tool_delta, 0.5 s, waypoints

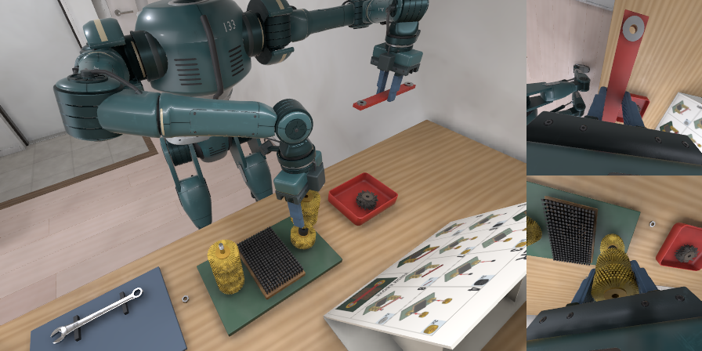R 65 436 374, 16 98 -9, 54 -1 84, 56. L 321 344 706, 0 100 1, 53 1 -85, 28. Base. Camera 571, -4 66 75, 100 6 0

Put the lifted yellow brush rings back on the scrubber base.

R501500505500500500490 L500500499500500500473 B500500500
